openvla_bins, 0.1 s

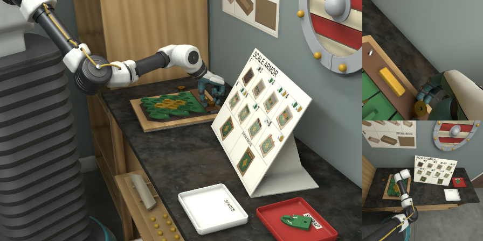R 105 -66 1704, 5 90 44, 84 -27 47, 31, tips 15 23 124, 23 69 125, 6 70 126, -10 41 64, -22 40 58. Base. Camera 748, -4 -90 -44

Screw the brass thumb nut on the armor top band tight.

128 128 127 127 102 115 63 127 130 128 128 125 128 128 125 128 128 128 128 128 128 128 128 128 128
